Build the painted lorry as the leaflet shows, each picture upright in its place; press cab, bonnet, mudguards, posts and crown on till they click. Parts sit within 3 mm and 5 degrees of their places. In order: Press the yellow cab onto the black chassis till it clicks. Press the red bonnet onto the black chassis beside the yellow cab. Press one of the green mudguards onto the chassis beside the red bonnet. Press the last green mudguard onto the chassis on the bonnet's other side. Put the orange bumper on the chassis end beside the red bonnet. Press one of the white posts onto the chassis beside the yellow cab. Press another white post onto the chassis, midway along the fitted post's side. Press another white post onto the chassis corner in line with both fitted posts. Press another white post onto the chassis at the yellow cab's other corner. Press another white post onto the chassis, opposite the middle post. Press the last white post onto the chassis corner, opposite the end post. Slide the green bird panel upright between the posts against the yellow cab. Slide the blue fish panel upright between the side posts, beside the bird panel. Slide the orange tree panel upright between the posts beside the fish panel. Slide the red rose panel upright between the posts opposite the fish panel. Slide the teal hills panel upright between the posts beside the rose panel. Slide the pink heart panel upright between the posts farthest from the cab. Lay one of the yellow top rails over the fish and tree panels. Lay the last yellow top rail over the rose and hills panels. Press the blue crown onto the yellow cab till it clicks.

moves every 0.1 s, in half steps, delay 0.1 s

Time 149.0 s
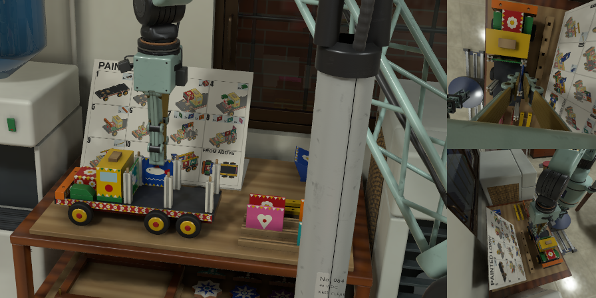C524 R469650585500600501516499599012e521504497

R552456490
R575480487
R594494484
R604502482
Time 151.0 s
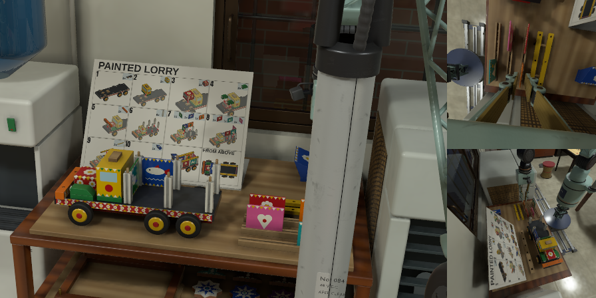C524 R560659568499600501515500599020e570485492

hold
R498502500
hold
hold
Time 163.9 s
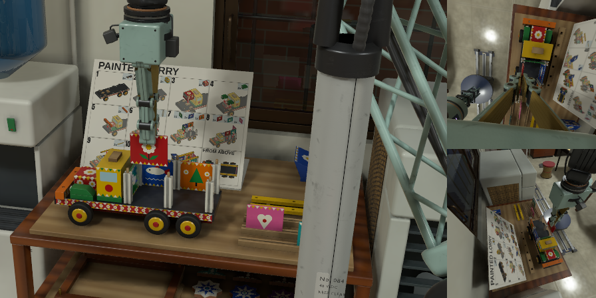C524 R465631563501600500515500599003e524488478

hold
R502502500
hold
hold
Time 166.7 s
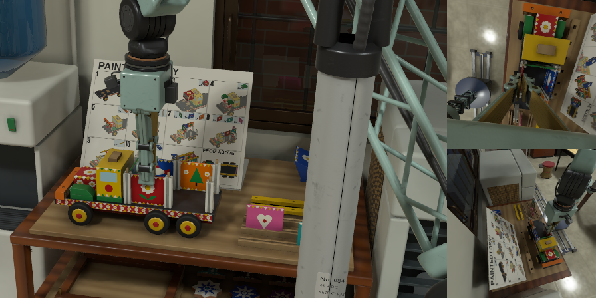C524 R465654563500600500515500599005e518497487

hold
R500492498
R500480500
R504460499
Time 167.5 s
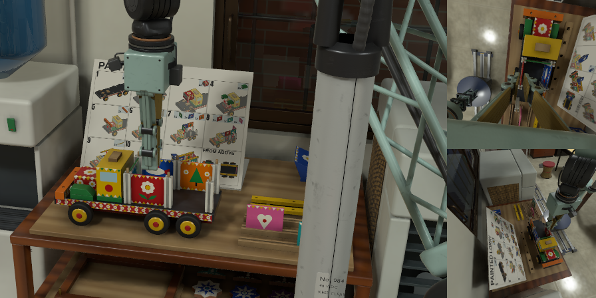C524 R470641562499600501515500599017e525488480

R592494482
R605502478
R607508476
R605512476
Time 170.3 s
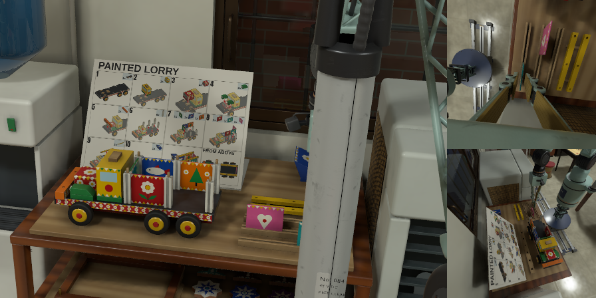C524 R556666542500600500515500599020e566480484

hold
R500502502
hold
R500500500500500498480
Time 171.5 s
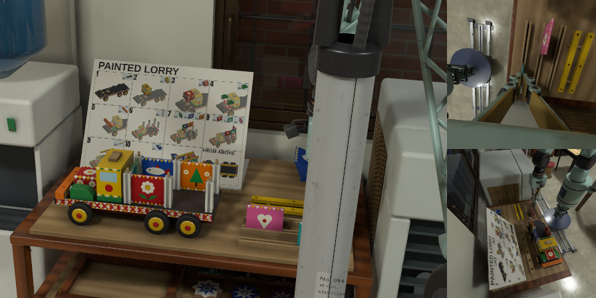C524 R556668542501600500516500599003e566481485

R492438501
R473430502
R445436504
R420446508
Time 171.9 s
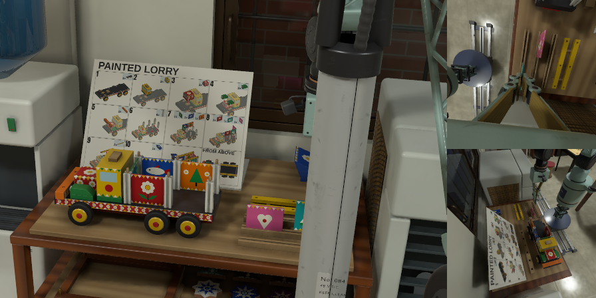C524 R552655543500600501516499599003e566475476

R410450508
R405454510
R403454511
R405454514
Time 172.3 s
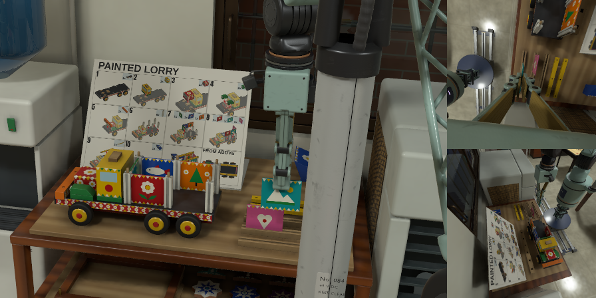C524 R532644545502600500516499599003e557472469

R404456516
R404460521
R403464525
R404468530
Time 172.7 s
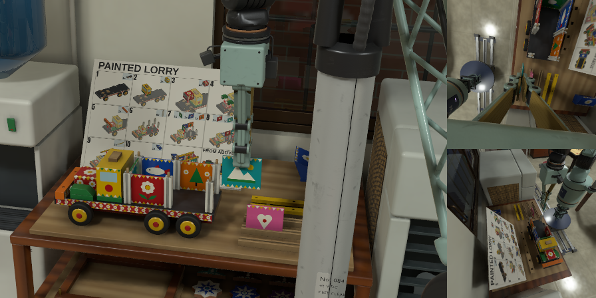C524 R512634549502600500516500599003e549473467

R406474534
R418482536
R434488534501500504500
R453500527
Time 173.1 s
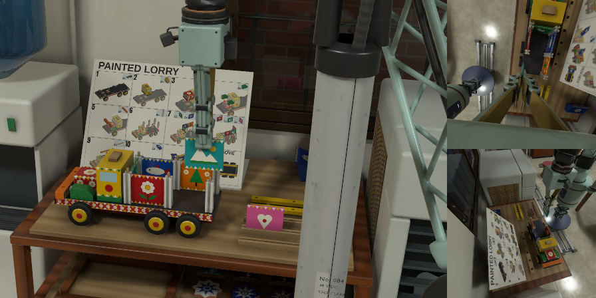C524 R492628557502600499515500599003e538478471

R471518518
R486528510
R495522503
R500510500
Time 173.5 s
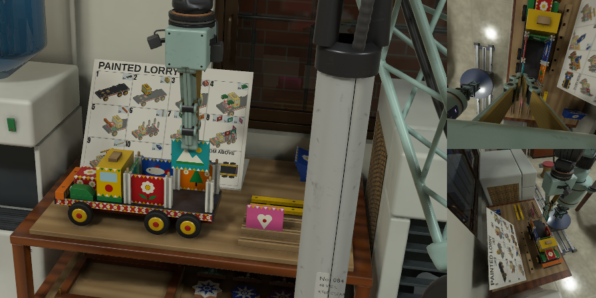C524 R488632559501600500515500599003e536481474

hold
hold
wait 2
R500502500
hold
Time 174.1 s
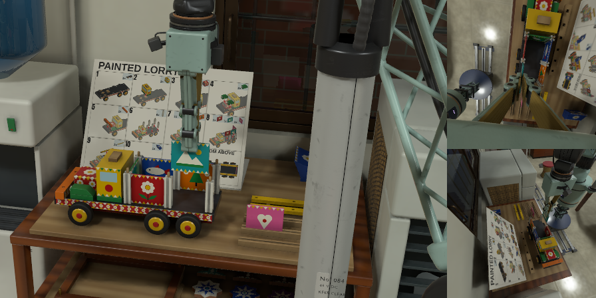C524 R488632559500600500515500599003e536481475

hold
hold
R498506500
R498512500
R498518500
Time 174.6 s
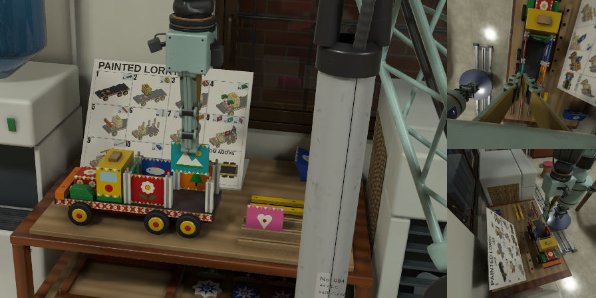C524 R487633559500600500515500599003e536481475

R500522500
R500526500500500502500
R500528500
R500536500
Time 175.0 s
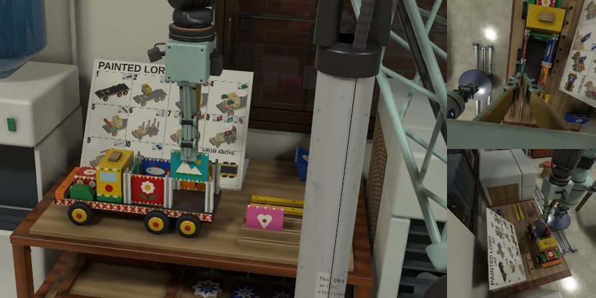C524 R487638559500600500516500599003e534483477

R500546500
R500554500
R498556500
R500542500
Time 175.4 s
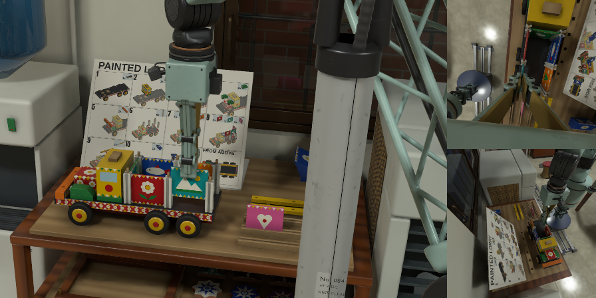C524 R487649559500600499515501599003e532487482

R500524500
R500512500
R500506500
R500504500
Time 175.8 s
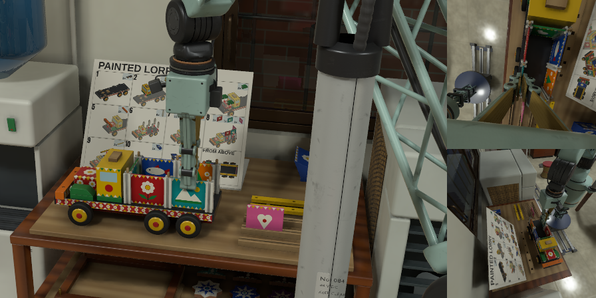C524 R487654559500600500516500599003e531489484

hold
hold
R500502500500500500510
R500500500500500500506
hold
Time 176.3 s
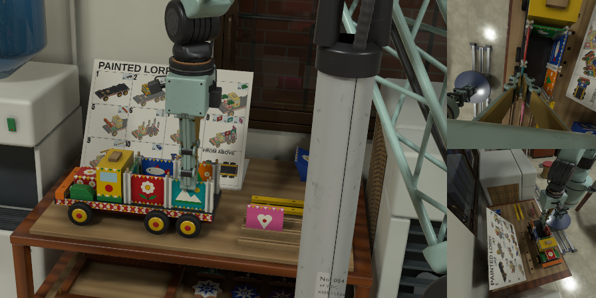C524 R487654559500600500515500599003e530489484

R500500500
R500494500
R500482500
R502462500
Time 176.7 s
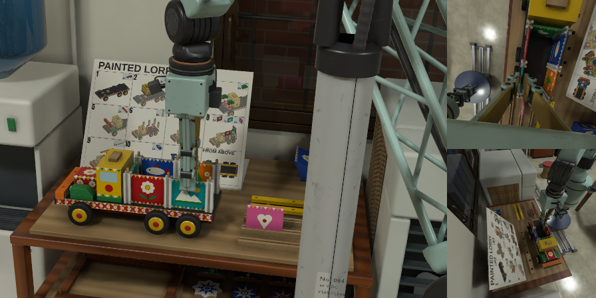C524 R487654559500600500515500599012e530489484

R506444501
R520442499500500500508
R536454500
R557476501
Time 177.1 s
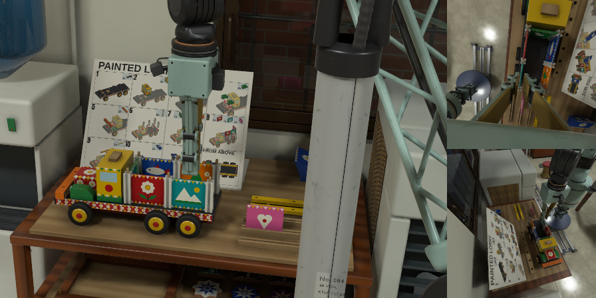C524 R489643559500600501515499599012e534484479

R577496502
R593510500
R599518501
R595524501
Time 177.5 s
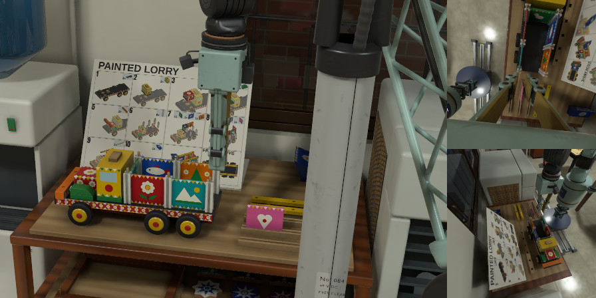C524 R505641559499600500515500599020e544480478

R589532502
R575542501
R557550501
R533552499
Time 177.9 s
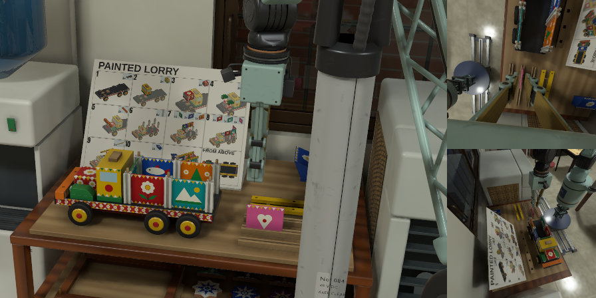C524 R525648560498600500515500599020e553480481

R514548500
R504538501
R500522500
R500510500
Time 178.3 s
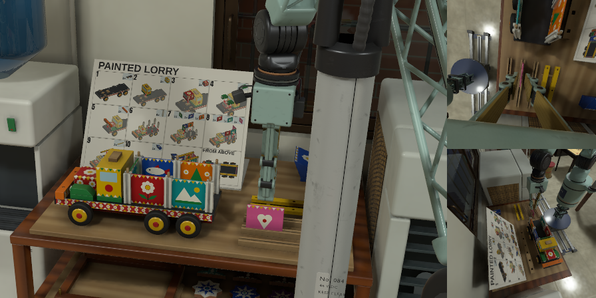C524 R529659560499600500516501599020e552485487

hold
hold
hold
R500508500
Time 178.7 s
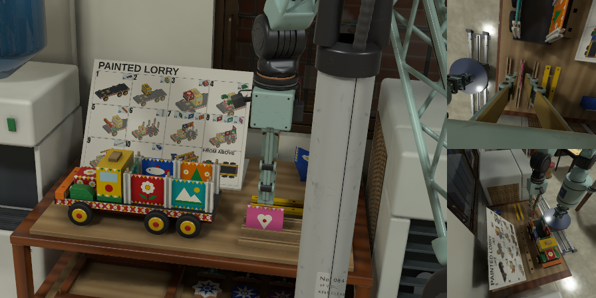C524 R529660560500600500515500599020e552485488

R500520500
R500532500
R500536500
R500530500
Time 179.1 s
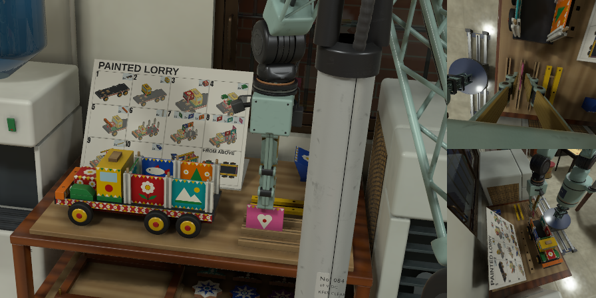C524 R529664560500600500515500599020e551487490

R500518498
R500508498
hold
hold
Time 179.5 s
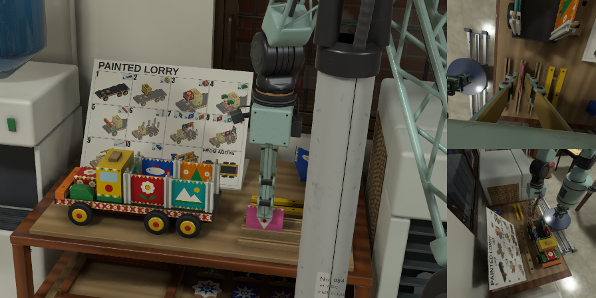C524 R529669560500600500515500599020e551489493

R500500500500500500480
hold
hold
hold
hold
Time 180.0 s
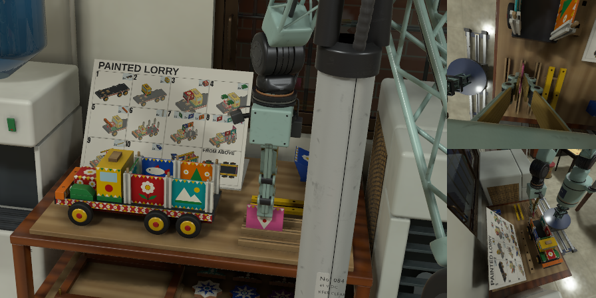C524 R529669560500600500515500599003e551489493

hold
R500498500
R500488500
R500472500500498500500
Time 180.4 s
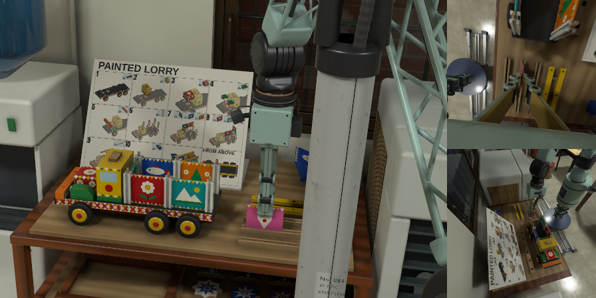C524 R529668560500600500515500599003e551489493

R498448502500496500500
R495430503500492500500
R489430508498482500500
R483444516498472500500
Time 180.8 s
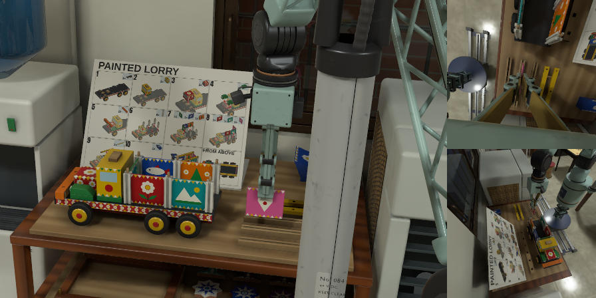C524 R529656560500600501510499599003e552484486

R481456519498466500500
R479460517500464500500
R479466515500464500500
R479468515500464500500
